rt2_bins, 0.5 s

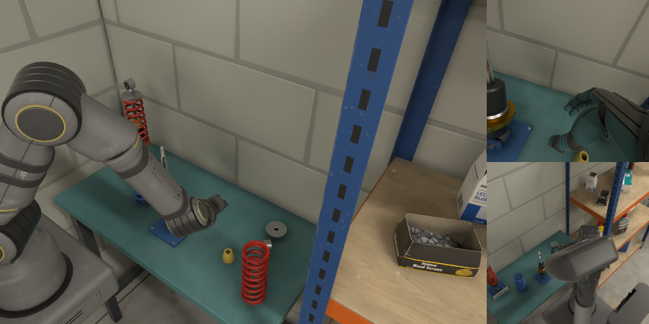R 419 -124 122, 14 47 -87, 98 -20 5, 48, tips 13 10 105, 17 71 106, 3 70 106. Base. Camera -43 -564 785, 64 46 -62, 59 -81 1

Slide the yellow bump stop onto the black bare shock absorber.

0 129 86 89 124 128 80 111 128 127 128 128 129 128 128 126 128 128 128 128
